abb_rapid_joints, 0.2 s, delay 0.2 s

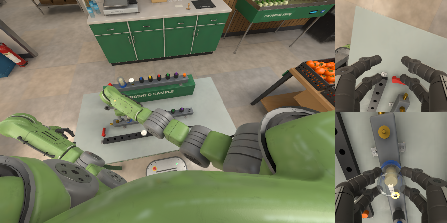R joints -46 36 29 24 145 108 -161, 481 213 922, 0 0 -100, 99 -13 0, 31, tips 19 -23 147, 18 24 147, -18 23 147, -18 -24 147. L joints 51 -6 54 65 119 149 -94, 354 528 971, 0 0 -100, 96 29 0, 33, tips 18 24 147, 18 -25 147, -18 -24 147, -18 24 147. Torso joints 804. Base. Head -10 62. Camera 97 -8 1632, 46 -9 -88, -18 -98 0
T_ROB_R: MoveAbsJ [-45.7,35.7,29.1,24.4,145.3,108.1,-161.1], vmax, fine, tool0;
T_ROB_R: g_MoveTo 30.9;
T_ROB_R: Set_thumb [18.7,-23.1,147.3];
T_ROB_R: Set_index [18.4,23.8,147.1];
T_ROB_R: Set_middle [-18.4,23.2,147.2];
T_ROB_R: Set_ring [-18.4,-24.0,147.4];
T_ROB_L: MoveAbsJ [50.5,-6.0,54.2,65.0,119.5,148.8,-94.4], vmax, fine, tool0;
T_ROB_L: g_MoveTo 33.1;
T_ROB_L: Set_thumb [18.3,24.4,146.8];
T_ROB_L: Set_index [18.4,-24.7,146.9];
T_ROB_L: Set_middle [-18.4,-24.3,146.6];
T_ROB_L: Set_ring [-18.4,24.0,146.5];
Set_torso [804.2];
Set_base [0.0,0.0,0.0];
Set_head [-10.3,61.9];

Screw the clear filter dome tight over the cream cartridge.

T_ROB_R: MoveAbsJ [-45.8,36.5,26.0,27.8,144.4,109.9,-133.3], vmax, fine, tool0;
T_ROB_R: g_MoveTo 9.7;
T_ROB_R: Set_thumb [18.1,5.4,133.1];
T_ROB_R: Set_index [18.4,-16.5,126.2];
T_ROB_R: Set_middle [-18.4,-16.7,125.2];
T_ROB_R: Set_ring [-18.4,15.8,126.4];
T_ROB_L: MoveAbsJ [50.6,-6.1,54.2,65.0,119.5,148.8,-94.4], vmax, fine, tool0;
T_ROB_L: g_MoveTo 33.3;
T_ROB_L: Set_thumb [18.3,24.5,146.8];
T_ROB_L: Set_index [18.4,-25.0,146.9];
T_ROB_L: Set_middle [-18.4,-24.4,146.5];
T_ROB_L: Set_ring [-18.4,23.6,146.2];
Set_head [-10.4,61.8];
